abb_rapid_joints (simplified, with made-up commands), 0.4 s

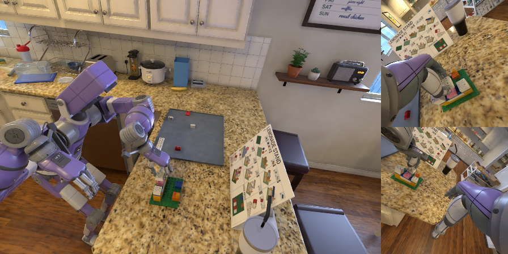R joints 140 81 -53 119 -84 108 -142, 382 -335 245, 0 0 -100, 100 0 0, 96, tips 15 -12 123, 21 106 124, 4 106 125, -13 107 122. L joints 139 -3 -87 74 68 -92 82, 571 -127 127, 1 0 -100, -99 -12 -1, 25, tips 14 -27 124, 23 -67 125, 6 -67 125, -10 -43 56. Torso joints 340. Base. Camera 782 -641 782, -15 80 -58, 97 24 8
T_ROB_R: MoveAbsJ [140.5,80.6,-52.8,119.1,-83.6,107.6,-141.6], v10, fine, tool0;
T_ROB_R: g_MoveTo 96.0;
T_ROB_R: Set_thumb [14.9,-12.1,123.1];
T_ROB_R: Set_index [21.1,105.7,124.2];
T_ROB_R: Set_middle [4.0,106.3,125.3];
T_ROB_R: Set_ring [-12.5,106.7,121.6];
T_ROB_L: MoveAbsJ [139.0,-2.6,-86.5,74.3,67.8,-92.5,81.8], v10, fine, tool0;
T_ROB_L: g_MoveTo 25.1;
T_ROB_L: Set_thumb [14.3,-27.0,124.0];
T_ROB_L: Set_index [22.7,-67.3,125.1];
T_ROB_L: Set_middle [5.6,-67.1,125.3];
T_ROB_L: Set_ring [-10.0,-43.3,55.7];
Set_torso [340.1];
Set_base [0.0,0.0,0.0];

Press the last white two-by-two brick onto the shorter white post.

T_ROB_R: MoveAbsJ [140.5,80.6,-52.8,119.1,-83.6,107.5,-141.6], v10, fine, tool0;
T_ROB_L: MoveAbsJ [137.1,-8.3,-87.4,68.8,65.7,-91.0,82.4], v100, fine, tool0;
T_ROB_L: g_MoveTo 10.6;
T_ROB_L: Set_thumb [18.2,-63.9,107.8];
T_ROB_L: Set_index [20.9,-48.1,118.3];
T_ROB_L: Set_middle [5.2,-47.6,117.0];
T_ROB_L: Set_ring [-10.0,-43.3,55.8];
Set_base [0.1,0.1,0.0];
